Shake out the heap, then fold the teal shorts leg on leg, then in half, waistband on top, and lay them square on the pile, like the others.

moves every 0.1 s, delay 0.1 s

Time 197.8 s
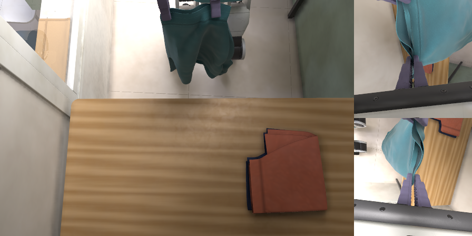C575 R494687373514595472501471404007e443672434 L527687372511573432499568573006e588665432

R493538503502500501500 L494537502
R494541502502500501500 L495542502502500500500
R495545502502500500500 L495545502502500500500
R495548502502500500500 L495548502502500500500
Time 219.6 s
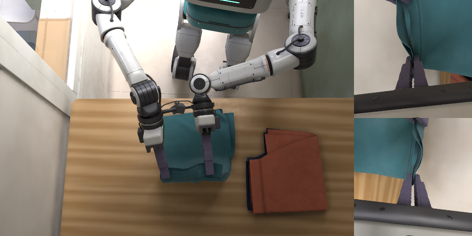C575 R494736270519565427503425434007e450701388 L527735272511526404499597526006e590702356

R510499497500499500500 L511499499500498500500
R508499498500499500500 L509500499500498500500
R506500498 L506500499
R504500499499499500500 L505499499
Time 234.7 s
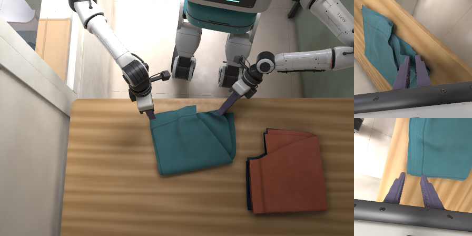C575 R478776332510598484518483403039e429706404 L544792335452577457557564551014e647717363

hold
L500500500500500500504
hold
L500500500500500500495
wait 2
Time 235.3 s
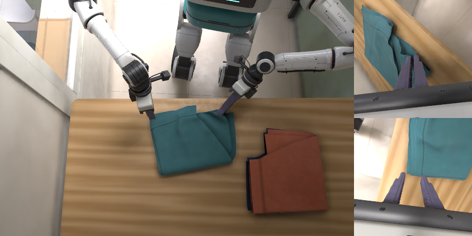C575 R478776332510598484518483403039e429706404 L544792335453577457557564551008e647717363

hold
hold
hold
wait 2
L502500502500500501500
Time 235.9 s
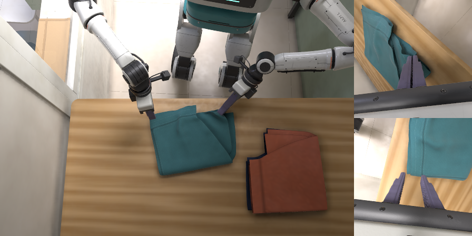C575 R478776332510598484518483403039e429706404 L544792335452576457557564551002e647717363

L503500504499500502500
L505500505497500503500
L506501506496500504500
L507501506496500504500
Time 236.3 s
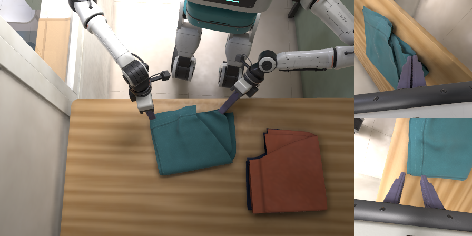C575 R478776332510598484518483403039e429706404 L546792337450574454555568549002e652720366

L507501506497500504500
L506501505497500504500
L506502505496500504500
L505502506496500504500e512516512
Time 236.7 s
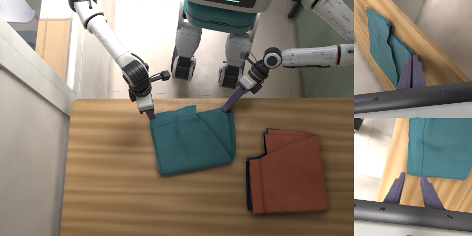C575 R478776332510598484518483403039e429706404 L548793339446568451550574546002e657725371

L505503506497500504500e514523516
L503502505498500504500e514530519
L504502502498500503500e512532521
L504501500498500501500e508521515
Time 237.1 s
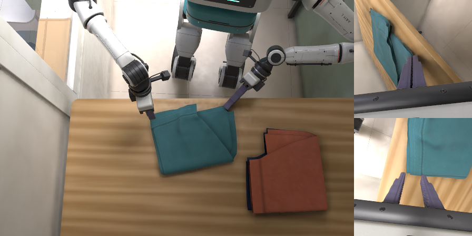C575 R478776332510598484518483403039e429706404 L550794341442562448546578542002e663736378

hold
L500500500
hold
hold
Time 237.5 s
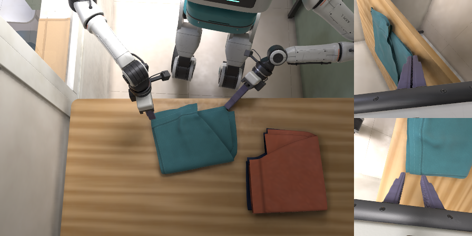C575 R478776332510598484518483403039e429706404 L551794341442561447546579541002e664738380

L500500502501501499500
L499500504502502498500
L499500506503503497500
L499501507503504496500
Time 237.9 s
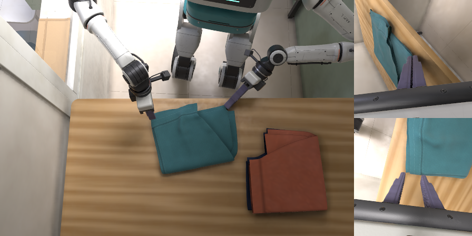C575 R478776332510598484518483403039e429706404 L551794343442564450549577542002e664737379

L499501506503504496500
L499500504503503498500
hold
L500500501
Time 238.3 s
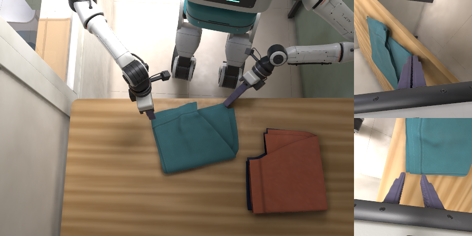C575 R478776332510598484518483403039e429706404 L550794344442568455553573542002e663735378

L500500500500500499500
hold
hold
R508500498501501499497
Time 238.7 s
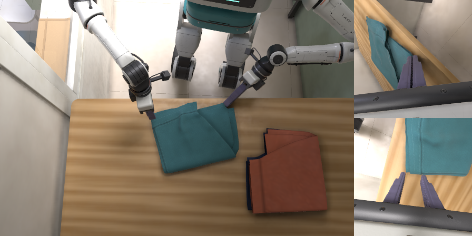C575 R478776332510598484518483403039e429706404 L550794344443568455554573542002e663735377

R518500497502502498500
R529500496503503497500
R536500495503503495488
R539500494504503495500
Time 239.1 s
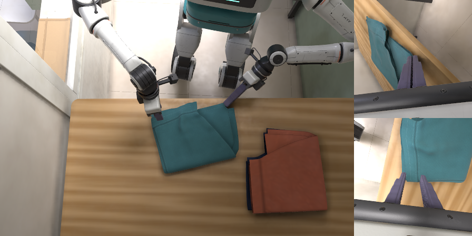C575 R487776330513598487515486402027e433706400 L550794344443568455554573542002e663735377

R539501495504504495494
R539501496504504495500
R539500496504504495495
R538500497503504495500e522499485
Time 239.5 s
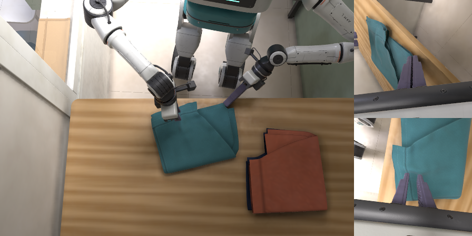C575 R504777328520598493508491401015e442707392 L550794344443568455554573542002e663735377

R539501498503503495496
R540502499503502495500
R542505499504501494500
R544509500504500494500
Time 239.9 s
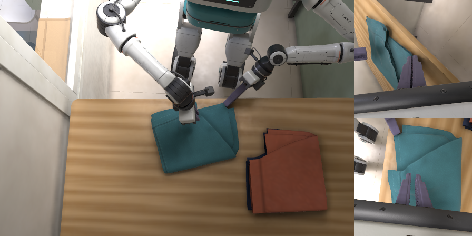C575 R524778327528596498504497400011e455709383 L550794344443568455554573542002e663735377

R544512500503500494496
R543515501503500494500
R539516501503500494495
R532515500503500494500
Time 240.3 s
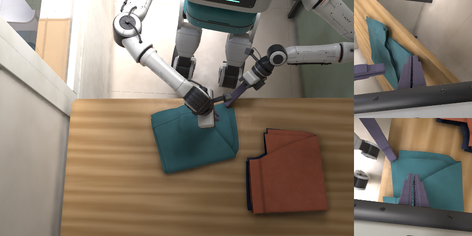C575 R541783327535594503504502400000e463714379 L550794344443568455554573542002e663735377

R525515500503500495500
R517516501
R512516501500500498500
R507514500
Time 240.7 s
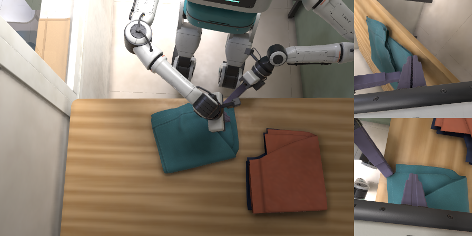C575 R551791328540591507504505400000e471722377 L550794344443568455554573542002e663735377

R504513500
R502509500
R501506500
R500503500
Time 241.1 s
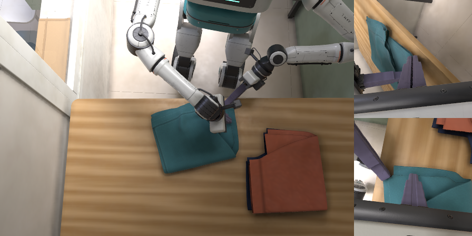C575 R552795328541591506504505400000e472724376 L550794344443568455554573542002e663735377

hold
hold
L501500501500499500500
L501500502500498500500
L500500503500497500500
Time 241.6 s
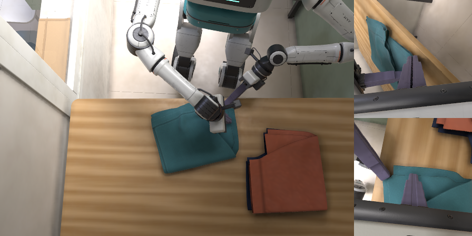C575 R552795328541591506504505400000e472724376 L550794345443568454553573543002e663735377

L499500503500496500500
L500500503500496500500
L500500503500496500500
L500500503500497500500
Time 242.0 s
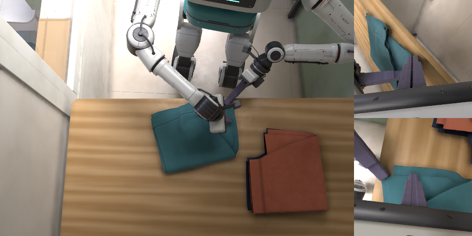C575 R552795328541591506504505400000e472724376 L550794346446568451551573546002e661737376

L500500503500498500500
L500500502500499500500
hold
hold
